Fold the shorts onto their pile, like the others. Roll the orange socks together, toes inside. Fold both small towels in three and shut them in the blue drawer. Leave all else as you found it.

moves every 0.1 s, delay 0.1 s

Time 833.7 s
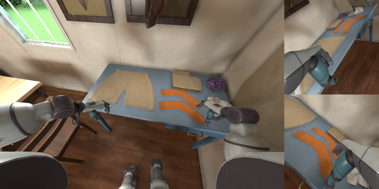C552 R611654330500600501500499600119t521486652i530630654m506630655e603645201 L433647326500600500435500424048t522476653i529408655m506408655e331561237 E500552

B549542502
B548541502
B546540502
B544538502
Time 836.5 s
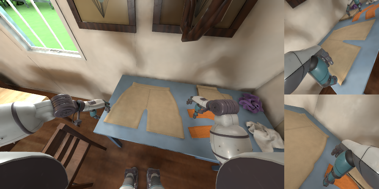C552 R592654342501600500493500600093t521502655i530616655m506615654e600649214 L433648327500600500433500426048t522476653i529408655m506408655e331563237 E500552

R454500530500495500500t500504499i500491500m500489500 L499503504500502500500
R455499530501495501500t500508500i500490500m500489500 L500502503500502499500
R456499530501495501500t500510500i500489500m500489500 L500503503500502499500
R457499530500495501500t500511500i500489500m500495500 L500503503500503500500
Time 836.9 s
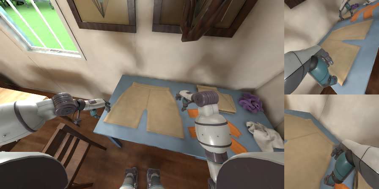C552 R573654354501600500487500599078t522506653i530607655m506602655e594652230 L433649329500600500430500429048t522476653i529408655m506408655e332565238 E500552

R457499530500495500500t500510500i500489500m500495500e479504536 L500504503500503500500
R458500530500495500500t500510500i500495500m500497500 L500504503500503500500
R458500529501495501500t500499500i500499500m500499500 L500505503500502500500
R459499529501495501500t500506499i500495499m500496499 L500505503500502500500
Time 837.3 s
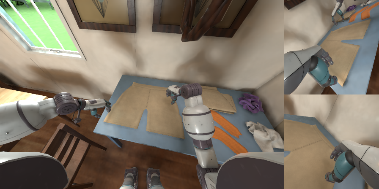C552 R556654366501600500480501598055t521518653i530594655m506594655e586653244 L433650330500600500427500431048t522476653i529408655m506408655e332566239 E500552

R460499529501495501500t500500499i500498500m500499500 L500505503500503500500
R461500530500495500500t500505500e491493535 L500505503
R461500530500495500500t500507500i500496500m500498500e500490536 L500506504500502500500
R462500530501495500500t501515498i500490498m500495499e496490534 L500506503500503500500
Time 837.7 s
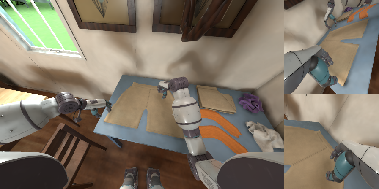C552 R540654378500600500473500596050t522521653i530592655m506592654e579652258 L433652331500600500425500434048t522476653i529408655m506408655e333569240 E500552

R463500529501495501500t500501500i500501500m500501500e489492532 L500507503500503500500
R463499529501495501500e497487535 L499507503500503500500
R463499529500495501500m500503501e498486535 L500507503
R465500530500495501500e500483536 L501506503500502499500
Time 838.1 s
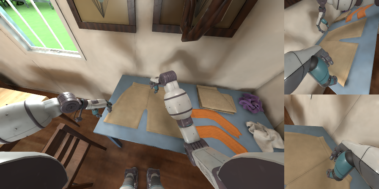C552 R525653390501600500467500594043t522527653i530590654m506591654e577647273 L433655333500600500423500437048t522476653i529408655m506408655e334572241 E500552

R465501529500495501500t500498500e498483535 L501508502500503500500
R466500530501495501500t500499500e494483533 L499508503500503500500
R466500529501495501500e495481534 L500508503500502500500
R466500529501495501500e495479534 L500508503500502500500
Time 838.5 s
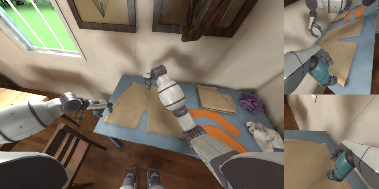C552 R511654402501600499460501592048t521524653i530592655m506592655e576640288 L433658334500600500420500440048t522476653i529408655m506408655e334574241 E500552

R468505529501495501500e499476535 L500511502500503500500
R468510529501495501500e501473534 L500512502
R470521529500495501500e498475531 L500516502500502500500
R472527529501495501500e485482524 L500518502500502500500
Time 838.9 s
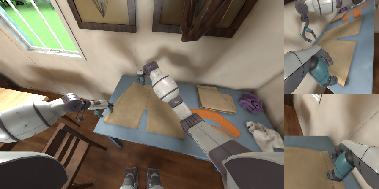C552 R497655414501600499454501589048t521524653i530592655m506592655e574630302 L433662335500600500418500442048t522476653i529408655m506408655e336577242 E500552

R474533526501495502500 L500520502500503500500
R477531524501496502500 L500517502
R482525519501497501500 L500514501500501500500
R487518513501497501500 L501511500500501500500
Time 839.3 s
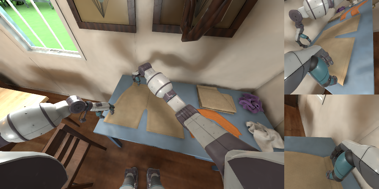C552 R486667425500600499448501585048t521524653i530592655m506592655e566624311 L433669336500600500417500445048t522476653i529408655m506408655e338582243 E500552

R494509507 L500506501
R498504502
hold
hold
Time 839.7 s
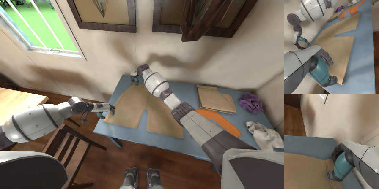C552 R483672428500600500445500584048t521524653i530592655m506592655e561623313 L433672336500600500416500446048t522476653i529408655m506408655e338584243 E500552

R500500500
hold
hold
R500501500
hold
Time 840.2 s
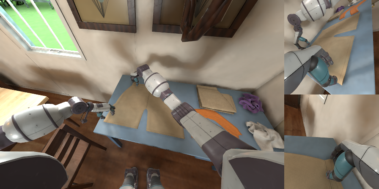C552 R483672428500600500446500584048t521524653i530592655m506592655e561623313 L433672336500600500416500446048t522476653i529408655m506408655e338584244 E500552

hold
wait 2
R500503500 L500503500
R500506500 L500506500
R500509500 L500509499
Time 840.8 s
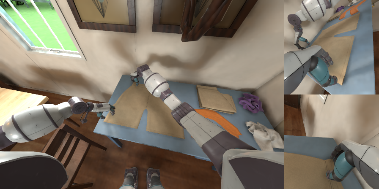C552 R483672428500600500446500584048t521524653i530592655m506592655e561623313 L433672336500600500416500446048t522476653i529408655m506408655e338584244 E500552

R500509500 L500508500
R500507500 L500506500
R500505500 L500504500
R500503500 L500503500
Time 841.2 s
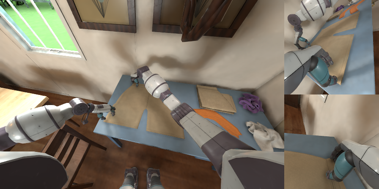C552 R483676428500600500446500584048t521524653i530592655m506592655e561624312 L433675336500600500416500445048t522476653i529408655m506408655e339586243 E500552

R500503500 L500503500
R500503500 L500503500
R500503500 L500503500
R500504500 L500503500
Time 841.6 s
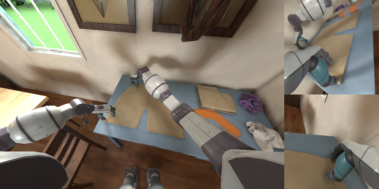C552 R483677429500600500446500584048t521524653i530592655m506592655e560624312 L433677336500600500416500445048t522476653i529408655m506408655e339587243 E500552

R500504500m500501500 L500503500
L500503501
L500504501i501500500
R501504500
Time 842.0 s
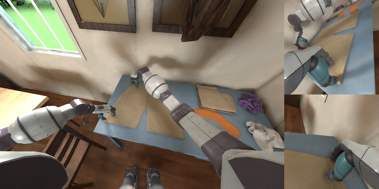C552 R482677429499600501446499584048t521524653i530592655m506592654e560624312 L433677337500600500416500445047t522476653i529408655m506408655e340587244 E500552

L499503500
Ri501500500 Lm499500500
R500504500 Li500498500
hold
Rm500501501
hold
Lt500498500i500502500m500502500
Rt501508499i499495499m500498500 L500502500t500493499i500503500
R501503500t501517497i499490498m500495499 Lt501486498i500508499m501505499
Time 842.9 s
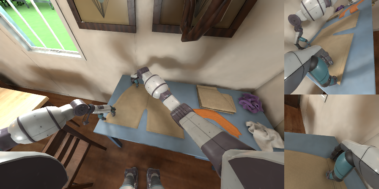C552 R482677429499600501446499584048t521524653i530592655m506592654e560624312 L433678337500600501416501445047t522476653i529408654m505408655e339587244 E500552

Rt502523495i499486497m500493498 Lt501481496i500512498m501507498
Rt502524494i500485497m500492498 Lt502479495i500515497m500509498
Rt501517496m500493499 Li500511498m500508499
Rt500505500i500495500 L499501500t500496500i500505500m500505500
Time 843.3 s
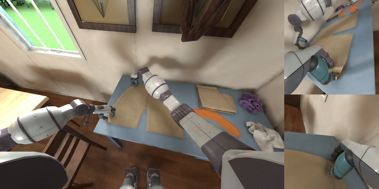C552 R483678428499600500446499584018t523544649i529579652m506585652e560624312 L433678336500600500416500445020t523457650i529419653m506415653e340587243 E500552

R500502500t499496502i500500501m500498501 L499502500t499505503i500501501
Rt499492504i500502502m500499502 Lt498508503i500499501m500501501
R500503500t499492503i500503502 Lt499507503
R500504500t499494502 L499503500t499505502i500498501m500502501
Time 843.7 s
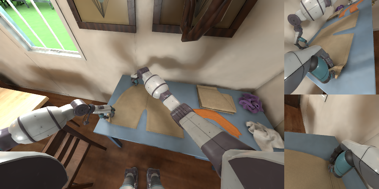C552 R483678429499600500446499584011t523547650i530575652m506581652e560624312 L433678336500600500416500446015t522456651i529423653m506419653e340587244 E500552

Rt499496502m500499501 L499504500t500504501
R500505499t499496502i500502501
Rt499496501m500500501
Rt499495501i500503501m500501501 Lt500502501i500498501
Rt500492501i500505501m500503501 L499503500499500500500t500504501i501496501m500499501
R501505500t500490501i500508501m500505501 Lt500507501i501494501m500496501
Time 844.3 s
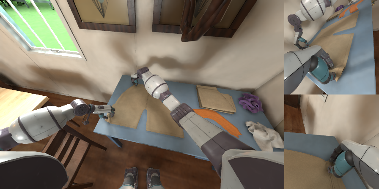C552 R482677429499600501446499584015t522542652i529576654m506579654e560624312 L433678337500600501416500446020t522462652i529422654m506420654e340587244 E500552

R501504500t500490501i500508501m500506501 Li500493501
Rt500489502i500508501m500507501 Lt500506501i500494501m500495501
Rt499489502i501508501 Lt500505501i500494501
Rt499489502i501507501 Lt500504500i500494501m500496501
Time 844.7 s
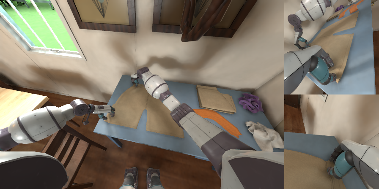C552 R483677429499600501446499584025t522537652i529581654m506584654e560624312 L433678337500600500416500446029t522467653i530418654m506417654e340587244 E500552

Rt499489502m499500500 L500502500t499504500m499496501
R501504500t500498501i500497500m500496500 Lt500499500i500500501m500500501
Rt501506499i499495499m500498499 L500503501t500494499i500502500m500501500
Rt501514497i499491498m500496499 L500503501t501487498i500506499m500504499
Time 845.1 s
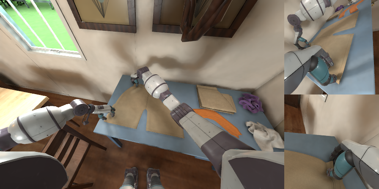C552 R483677429500600500446500584034t521532653i530587655m505585655e560624313 L433678336500600500416500446035t521471653i530415655m506415654e340587244 E500552

R500504500500500500500t500501500i500499500m500499500 Lt501482496i500510497m500505498
R500503500t500499500i500500501 Lt501487497i500508498
Rt501503500i500497500m500498500 Lt500495499i500504499m500503500
R500503500t501508498i500493498m500496499 Lt500502501i500500501
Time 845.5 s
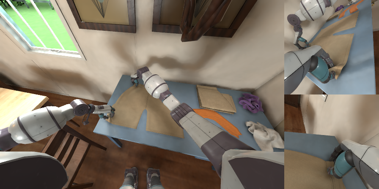C552 R483677428500600500446500584024t521538652i530583654m506583654e560624312 L433678336500600500416500446012t522454650i530423653m506419653e340587244 E500552

R500504500t501506499i500495498 L499503499t499505502i500498501m500500501
Rt500502500i500498500 Lt499505502
Rt500497501i500501501 Lm500501500
R500504500t499496501i500502501m500501500 Lt500503501m500501501
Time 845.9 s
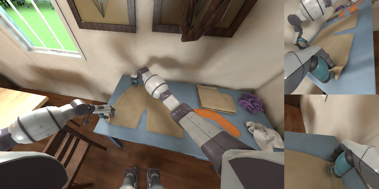C552 R483678429500600500446500584015t522543651i530577653m506579653e560624312 L433678337500600500416501446016t522458652i530423654m506420654e340587244 E500552

Rm500500501
R500505499t499496502 Lt500503501i500498501
Rt499495502m500500501
hold
Rt500494501i500501501 Lt500502500
R501505500t500495502i500499501m500498500 Lt500501500m500499500
R501504500t500498501i501500500m500499500 L499503500t500502500i500500501m500503500
Rt501504499i500497499m500497499 Lt500501500i500499500m500501500
Rt501508498i500494498m500496499 Lt500496500i500501500
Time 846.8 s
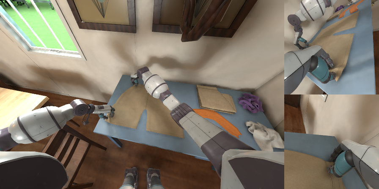C552 R482677429500600500446500584016t522542652i530579654m506579655e560624313 L433678337500600500416501446020t521461653i529423654m506420654e340587244 E500552

Rt500505499i499496499m500497499 Lt501491498i500504499m500503499
R500503501t500503500 Lt501490498i500505499
Rt500506498i500496499m500498499 Lt501486495i500509497m500506498
Rt501511497i500493498m500496499 Lt501486495i500510496m500507498
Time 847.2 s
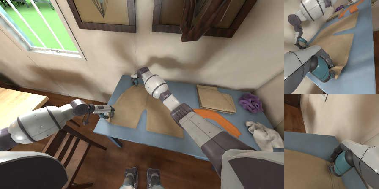C552 R483678429500600500446500584008t522546651i529575653m506576654e560624312 L433678336500600500416501446010t522453651i529425654m506421654e339587244 E500552

Rt502518493i500489496m501494497 Lt502483494i500513496m500508498
R500503500t502518493i500489496m501494498 Lt502485494i500512496
Rm500495498 L499503500t502484494i500513496m500506498
R500503500t501515494m500496499 Lm500507498
R499504500t501514495i499490497 L499504499t501485494m500506498
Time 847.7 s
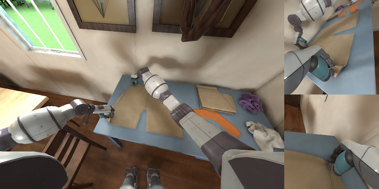C552 R483678428500600500446500584000t523552650i530571652m506571652e560624312 L433678337500600500416500446001t523448650i530428653m506425653e340587244 E500552

Rt501513495i499491497 L499504499t501486495i499512496
R500505500t501511496i499492498m500498500 Lt501488496i499511497
Rt500509497i500493498 Lt501490497i500509497m501504499
Rt501516494i500488496m500496499 Lt502483493i500514495m501507498
Rt502518493m500495498 Lt502482493
R500504500t502519492i500487495m500494498 Lt502481492i499515494m500508497
Ri499486495 L499503499
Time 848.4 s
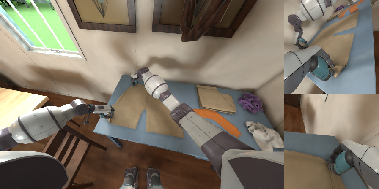C552 R483678429500600500446500584000t523552650i530571653m506570652e560624312 L433678337500600500416501446001t523448651i530428654m506426653e340588244 E500552

Li500516494
Lt502481492i500516494
Rt502519492
L499504500
R500503501t502520492
Rm501495498 L499503500
Ri500485495
hold
R500504500
R500504500t502521491m500495498
Ri499485494
L499502500
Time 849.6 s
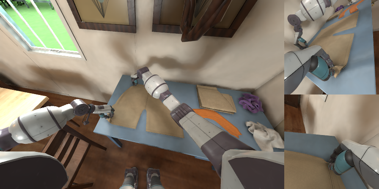C552 R482678429500600500446500584000t523552651i530571654m506568652e560624312 L433678337500600500416500446000t523448651i529428654m506427653e340587244 E500552

R502501500 L502498499
R505498499500500500500m501495498 L506493498500499501500
R508493499500500501500 L511485498500499502500t502480492
R510488499501500502500i500484494 L516478497500499502500
R512485498 L520473496500499502500
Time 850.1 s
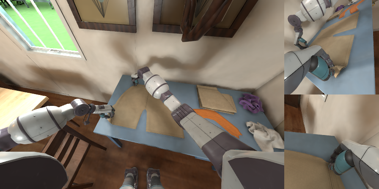C552 R484676428499600500446500584000t522552651i529571654m506568653e562624311 L436675335499600500416499445000t523448651i529428654m506428653e340587243 E500552

R513485496500500502500 L523473495499499502500i500517494m501507498
R513485496500500503500 L524473495499499502500m501507497
R513485497500500503500 L524472496500500502500
R513485496500500503500 L524472495500500502500t502479491i499517493m500507497
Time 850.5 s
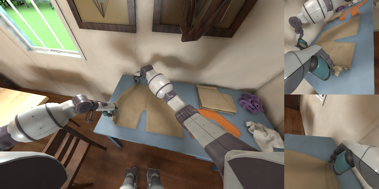C552 R488670427497600501446497584000t523552651i530571654m506568653e568625310 L443665334497600500417497444000t523448651i530428654m506428654e341589246 E500552

R514484497500500503500 L524472495500499502500
R515485496500500503500 L525473495500499502500
R514485497500500503500 L526473495499500502500
R515485497500500503500 L526473495499500502500
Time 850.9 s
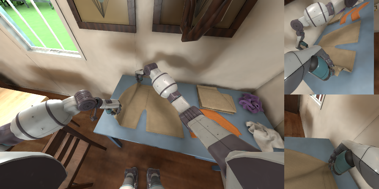C552 R494663426492600502446494584000t523552651i530571654m506568653e573626308 L453653332494600500418495443000t522448651i529428654m506428653e344593251 E500552

R514485497500500503500 L526474495500499502500
R515487496500500503500 L527474495500499503500
R516486496500500503500 L527474495
R516485496500500504500 L528474495500499503500
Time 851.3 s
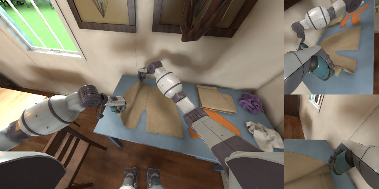C552 R500657424488599503446491584000t523552651i530571654m506568653e579626306 L464642330491600500418493443000t522448651i529428654m506428653e350599259 E500552

R516486497500500504500 L528475494
R515487496500500503500 L529476494500499502500
R516487497501500503500 L529477495500499503500
R517487496501500504500 L530479494
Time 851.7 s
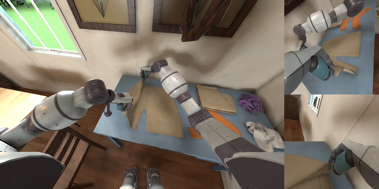C552 R506651423484599503447488584000t523552651i530571654m506567653e585626304 L475632328488599500419490442000t522448651i529428654m506428653e359606271 E500552

R518489496500500504500 L531480494499500503500
R519489496500500504500 L532481494499499503500
R519490496501500504500 L533482494500499503500
R518492496501500504500 L532485493500499503500
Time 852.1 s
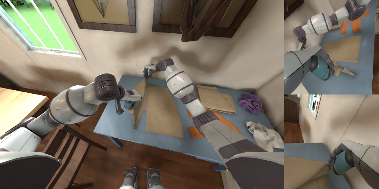C552 R512646422479598505447485584000t523552651i530571654m506567653e591626301 L485624326485599500420487441000t522448651i529428654m506428653e373612286 E500552

R516492496500500503500 L529487494500500503500
R512494497500500502500 L523490495500500502500
R509497497500500502500 L516493496
L508496498
